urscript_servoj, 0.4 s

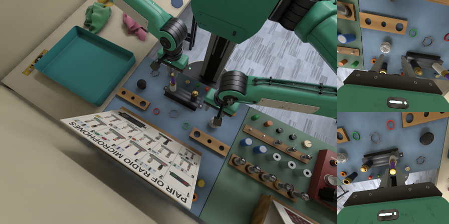R joints 115 28 -109 121 -75 73 -93, 448 -65 178, 1 0 -100, 0 -100 0, 17. L joints 101 44 -101 118 95 -83 73, 500 168 148, 1 0 -100, 0 -100 0, 52. Torso joints 582. Base. Camera 766 138 745, -26 -21 -94, -53 84 -4
servoj([2.0079, 0.4835, -1.9085, 2.1057, -1.3100, 1.2793, -1.6219]) # right
rq_move(216) # right
servoj([1.7713, 0.7641, -1.7651, 2.0566, 1.6605, -1.4563, 1.2759]) # left
rq_move(135) # left
set_torso([0.582])
set_base([0.000, 0.000, 0.0000])

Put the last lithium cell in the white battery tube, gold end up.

servoj([1.9947, 0.4820, -1.9171, 2.1080, -1.3287, 1.2703, -1.6162]) # right
rq_move(255) # right
set_base([0.000, 0.000, 0.0002])
